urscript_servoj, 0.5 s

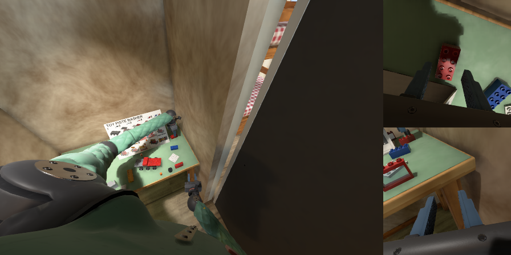R joints 2 12 -64 93 -60 -35 79, 505 210 -7, 82 47 -33, 48 -88 -5, 35. L joints 26 44 -33 78 50 -83 -21, 766 515 55, 0 -1 -100, -57 -82 1, 48. Torso joints 901. Base. Head 25 45. Camera 135 41 912, 64 30 -71, 42 -91 0
servoj([0.0381, 0.2181, -1.1207, 1.6184, -1.0541, -0.6102, 1.3795]) # right
rq_move(175) # right
servoj([0.4542, 0.7682, -0.5828, 1.3550, 0.8797, -1.4505, -0.3680]) # left
rq_move(144) # left
set_torso([0.901])
set_base([0.000, 0.000, 0.0000])
set_head([0.4366, 0.7855])

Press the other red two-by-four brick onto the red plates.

servoj([0.0386, 0.2177, -1.1207, 1.6175, -1.0534, -0.6099, 1.3794]) # right
servoj([0.4522, 0.7603, -0.5863, 1.3370, 0.8690, -1.4322, -0.3729]) # left
set_base([0.000, 0.000, 0.0001])
set_head([0.4345, 0.7848])
